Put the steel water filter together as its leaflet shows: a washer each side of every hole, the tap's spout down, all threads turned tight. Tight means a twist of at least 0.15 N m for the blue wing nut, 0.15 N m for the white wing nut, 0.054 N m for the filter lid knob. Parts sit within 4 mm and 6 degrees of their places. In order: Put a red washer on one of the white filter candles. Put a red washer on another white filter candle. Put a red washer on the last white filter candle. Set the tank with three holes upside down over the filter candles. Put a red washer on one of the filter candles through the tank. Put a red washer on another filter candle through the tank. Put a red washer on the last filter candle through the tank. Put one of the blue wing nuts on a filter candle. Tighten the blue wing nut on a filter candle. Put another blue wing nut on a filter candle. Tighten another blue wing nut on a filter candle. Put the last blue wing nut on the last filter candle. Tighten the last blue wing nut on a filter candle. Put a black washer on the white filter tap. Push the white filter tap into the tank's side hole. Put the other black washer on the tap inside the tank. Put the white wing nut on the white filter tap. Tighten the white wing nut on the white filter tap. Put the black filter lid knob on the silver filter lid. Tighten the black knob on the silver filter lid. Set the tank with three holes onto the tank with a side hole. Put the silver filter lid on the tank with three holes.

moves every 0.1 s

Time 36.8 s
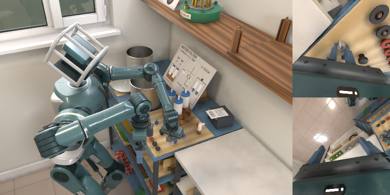C536 R496687427501600500506500600110e429645397 L539768519511598518413500549022e508690576

L501501501500500500517
hold
hold
hold
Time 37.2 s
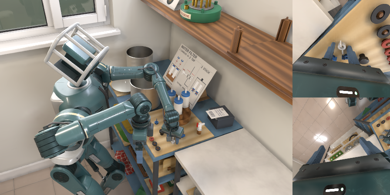C536 R496687427501600500506500600110e429645397 L539768519511598518413500549038e508690576

hold
hold
L499493500
L500479500e499484501
L501467500e498479504
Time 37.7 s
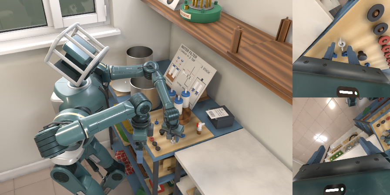C536 R496687427501600500506500600110e429645397 L539762519511598518413500549039e508687576

L501463500e498480503
L500472500
L500486500
hold
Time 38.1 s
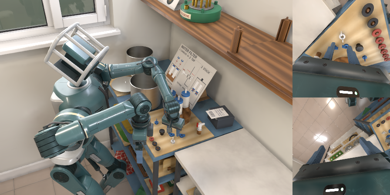C536 R496687427501600500506500600110e429645397 L539753519511598518413500549039e507681577

hold
hold
B497505500
B492513499
B487522499
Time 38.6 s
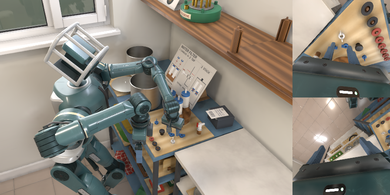C536 R496687428501600500506500600110e428645399 L538753520510598518413500550039e506681579

B483527499
B482529499
B484526499
B488519500
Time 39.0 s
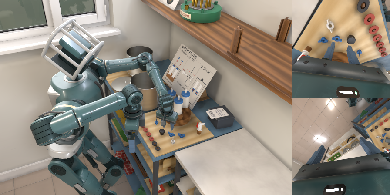C536 R488687441501600500506500600110e421645411 L531753533511598518413500550039e500681591

B493510500
hold
hold
hold
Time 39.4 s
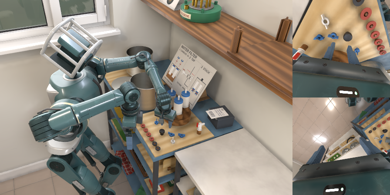C536 R487687444501600500506500600110e419645413 L530753535511598518413500550039e498681594

hold
hold
hold
L500499500
L499494499
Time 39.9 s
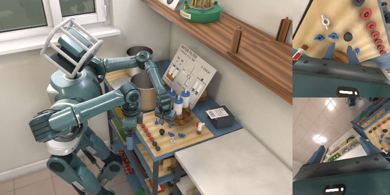C536 R487687444501600500506500600110e419645413 L530753535511598518413500550039e498681594

L498487498500499500500
L491481502499495500500
L482480508497490499500
L472490520494482499500
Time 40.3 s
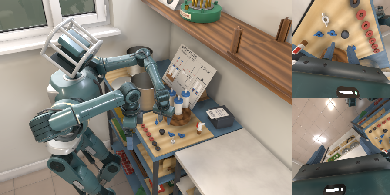C536 R487687444501600500506500600110e419645413 L527747535510598518411501546039e497677597

L463502530493476499503
L458509535492472500500
L457510536492471501500
L457511536493471501500e481502547
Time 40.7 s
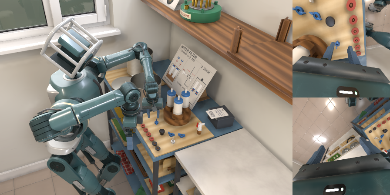C536 R487687444501600500506500600110e419645413 L509748550506599509400505507042e492677617

L457511536494471502500e478503546
L457511535494471503500e475506545
L461511533494473503503
L473514522496482502500
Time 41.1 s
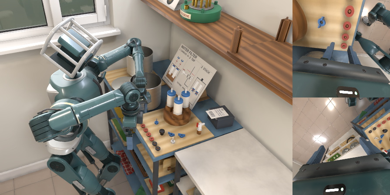C536 R487687444501600500506500600110e419645413 L492753565501600501406501466045e482679636

L487516510499491501500
L497511502
L500504501
hold
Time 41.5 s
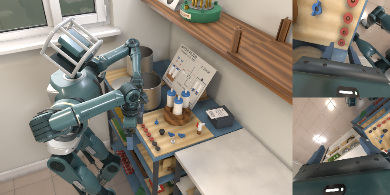C536 R487687444501600500506500600110e419645413 L489757567500600500409500458045e480682639

hold
L500505500500500500497
L499511501500500500496
L498518501
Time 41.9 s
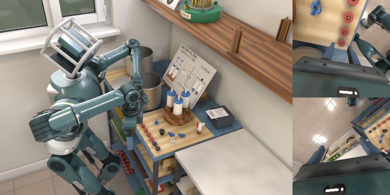C536 R487687444501600500506500600110e419645413 L489759567500600500409500458041e480683639

L499521501
L499518500
L500510500
L500504500
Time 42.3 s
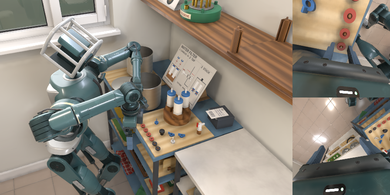C536 R487687444501600500506500600110e419645413 L488766568500600500409500459041e481687638

hold
hold
L500500500500500500476
hold
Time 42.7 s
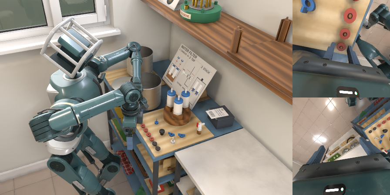C536 R487687444501600500506500600110e419645413 L488767568500600500409500459035e481687638

hold
hold
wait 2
L500499500
L501493500
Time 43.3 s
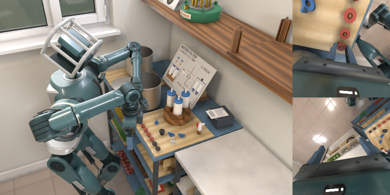C536 R487687444501600500506500600110e419645413 L488767568500600500409500459027e481687638

L503484500
L515472498e498482499
L528464497
L538460496
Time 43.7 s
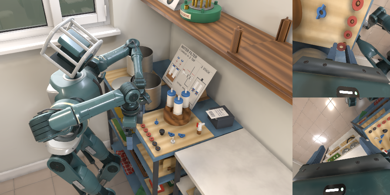C536 R487687444501600500506500600110e419645413 L494756567500600500409500459027e480681638

L542460496
L544460497
L544461498
L545463501
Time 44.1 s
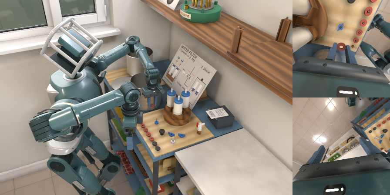C536 R487687444501600500506500600110e419645413 L512739566500600500409500459027e482675634

L546465503
L548467507e508489483
L549469512e508489482
L549473517501499500500
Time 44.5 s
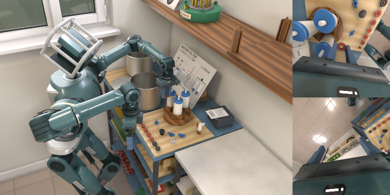C536 R487687444501600500506500600110e419645413 L532725568500600499409499459027e485671628

L550476521
L550479524
L548482525
L536489520
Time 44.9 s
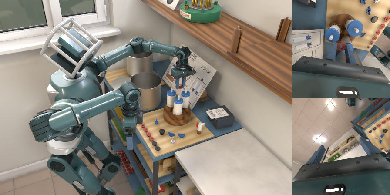C536 R487687444501600500506500600110e419645413 L552715577499600499409499459027e490670618

L524497513
L512500506
hold
hold
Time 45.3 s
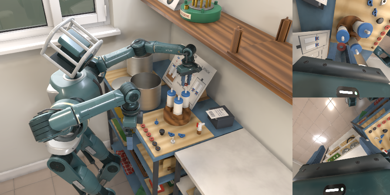C536 R487687444501600500506500600110e419645413 L559714580500600500409500459027e492670613

hold
L501503498
L502506495
L502511493
